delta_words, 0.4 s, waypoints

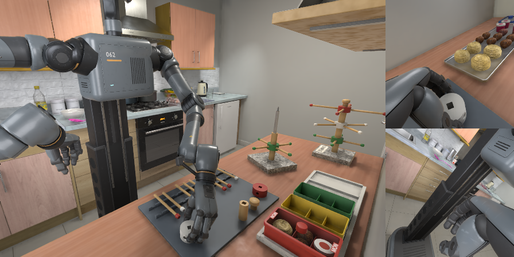R -383 285 535, -4 98 19, -17 -19 97, 22, tips 17 27 123, 25 66 125, 6 66 125, -13 41 66. L -7 441 447, -39 91 -13, -32 0 95, 46, tips 16 -13 124, 26 -75 125, 6 -76 125, -13 -40 63. Base. Camera 474, 0 30 95, 100 0 0

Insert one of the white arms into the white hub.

R right 0 open 1t500499500i500501499m500500500r500500500 L up 2 close 15t504458488i498523494m500523492r500500496 B500500500
